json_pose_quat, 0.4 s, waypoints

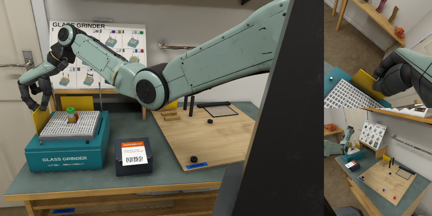R 105 766 180, -1 6 -100, -57 82 5, 0, tips 18 48 149, 30 65 149, 8 64 150, -13 52 68. Base. Camera -291 122 509, 81 38 -44, 44 -90 5
{"arm": {"position": [0.105, 0.766, 0.180], "rotation": [0.003, -0.299, 0.954, 0.028], "gripper": 0.000, "thumb": [0.018, 0.048, 0.149], "index": [0.030, 0.065, 0.149], "middle": [0.008, 0.064, 0.150], "ring": [-0.013, 0.052, 0.068]}, "base": [0.000, 0.000, 0.000]}

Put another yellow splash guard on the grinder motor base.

{"arm": {"position": [0.104, 0.765, 0.173], "rotation": [0.003, -0.312, 0.950, 0.028], "thumb": [0.020, 0.063, 0.144], "index": [0.029, 0.058, 0.147], "middle": [0.008, 0.057, 0.147]}}
